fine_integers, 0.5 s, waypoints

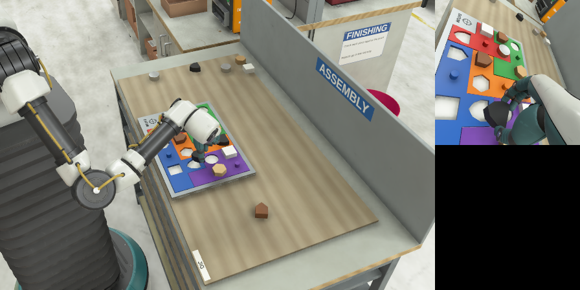R 426 -326 86, 0 -1 -100, 64 77 0, 34, tips 15 22 124, 24 74 126, 6 69 124, -10 42 56, -22 42 51. Base. Camera -110 -1138 1021, 43 59 -68, 81 -59 0
42621,-32599,8565,10581,29530,-79,3420,1518,2206,12390,2446,7358,12556,571,6893,12409,-1048,4247,5605,-2197,4196,5122,0,0,0

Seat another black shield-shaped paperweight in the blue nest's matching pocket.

41645,-30240,6448,3848,31144,-91,1952,1718,3106,12240,2246,6408,12356,671,6943,12459,-1069,4274,5578,-2156,4192,5116,1,-5,0
